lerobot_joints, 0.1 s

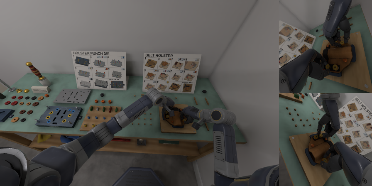R joints 80 19 -66 108 40 -84 -34, 432 -259 46, 0 -1 -100, 86 51 -1, 3, tips 17 34 124, 16 61 124, 6 43 72, -10 40 64, -21 39 58. L joints -12 42 -43 72 29 -67 -1, 487 -154 51, 0 0 -100, -57 82 0, 5, tips 14 -33 124, 16 -62 125, 6 -43 73, -10 -40 65, -21 -39 58. Torso joints 601. Base. Head 3 48. Camera 111 3 640, 67 4 -74, 5 -100 0
{"right_j1.pos": 80.5, "right_j2.pos": 18.5, "right_j3.pos": -66.3, "right_j4.pos": 107.8, "right_j5.pos": 40.1, "right_j6.pos": -84.1, "right_j7.pos": -34.3, "right_grip.pos": 3, "right_thumb_x.pos": 17.4, "right_thumb_y.pos": 34.0, "right_thumb_z.pos": 123.9, "right_index_x.pos": 16.0, "right_index_y.pos": 61.3, "right_index_z.pos": 124.2, "right_middle_x.pos": 6.5, "right_middle_y.pos": 43.2, "right_middle_z.pos": 72.0, "right_ring_x.pos": -10.0, "right_ring_y.pos": 40.4, "right_ring_z.pos": 63.9, "right_little_x.pos": -21.3, "right_little_y.pos": 39.3, "right_little_z.pos": 57.5, "left_j1.pos": -11.6, "left_j2.pos": 42.5, "left_j3.pos": -43.1, "left_j4.pos": 72.0, "left_j5.pos": 29.4, "left_j6.pos": -67.0, "left_j7.pos": -1.5, "left_grip.pos": 5, "left_thumb_x.pos": 13.8, "left_thumb_y.pos": -33.0, "left_thumb_z.pos": 124.0, "left_index_x.pos": 15.9, "left_index_y.pos": -61.9, "left_index_z.pos": 124.7, "left_middle_x.pos": 6.1, "left_middle_y.pos": -43.1, "left_middle_z.pos": 72.6, "left_ring_x.pos": -9.8, "left_ring_y.pos": -40.0, "left_ring_z.pos": 64.6, "left_little_x.pos": -21.1, "left_little_y.pos": -39.0, "left_little_z.pos": 58.3, "t1.pos": 600.7, "forward.pos": 0.0, "left.pos": 0.0, "turn_left.pos": 0.0, "pan.pos": 3.0, "tilt.pos": 48.0}

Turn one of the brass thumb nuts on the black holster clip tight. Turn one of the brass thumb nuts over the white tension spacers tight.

{"right_j1.pos": 81.6, "right_j2.pos": 11.3, "right_j3.pos": -66.9, "right_j4.pos": 112.0, "right_j5.pos": 27.4, "right_j6.pos": -82.3, "right_j7.pos": -24.1, "right_grip.pos": 0, "right_thumb_x.pos": 16.5, "right_thumb_y.pos": 51.3, "right_thumb_z.pos": 118.0, "right_index_x.pos": 17.8, "right_index_y.pos": 47.2, "right_index_z.pos": 119.2, "right_middle_x.pos": 6.4, "right_middle_y.pos": 43.3, "right_middle_z.pos": 68.9, "right_ring_x.pos": -10.1, "right_ring_y.pos": 40.6, "right_ring_z.pos": 61.2, "right_little_x.pos": -20.5, "right_little_y.pos": 40.1, "right_little_z.pos": 55.7, "left_j1.pos": -10.3, "left_j2.pos": 45.1, "left_j3.pos": -43.2, "left_j4.pos": 67.7, "left_j5.pos": 40.8, "left_j6.pos": -66.8, "left_j7.pos": -18.2, "left_grip.pos": 0, "left_thumb_x.pos": 16.5, "left_thumb_y.pos": -51.1, "left_thumb_z.pos": 118.0, "left_index_x.pos": 17.8, "left_index_y.pos": -47.2, "left_index_z.pos": 119.2, "left_middle_x.pos": 6.4, "left_middle_y.pos": -43.1, "left_middle_z.pos": 69.6, "left_ring_x.pos": -9.8, "left_ring_y.pos": -40.2, "left_ring_z.pos": 61.6, "left_little_x.pos": -20.9, "left_little_y.pos": -39.3, "left_little_z.pos": 55.4, "t1.pos": 600.8, "forward.pos": 0.0, "left.pos": 0.1, "turn_left.pos": 0.0, "pan.pos": 3.1, "tilt.pos": 48.0}
